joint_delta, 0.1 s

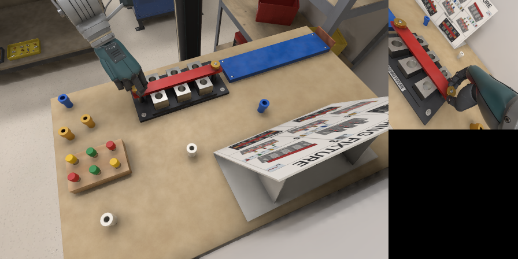R joints 94 84 -107 100 94 -40 -10, 511 -391 929, 0 0 -100, 93 37 0, 20, tips 13 28 124, 24 63 125, 7 64 125, -10 41 57, -21 40 52. Torso joints 700. Base. Camera 920 -376 1386, -43 17 -89, 37 93 0

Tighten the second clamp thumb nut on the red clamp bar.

R498506500540351498727485t507536484i497481493m499482492r500501499l500501499 B500500500
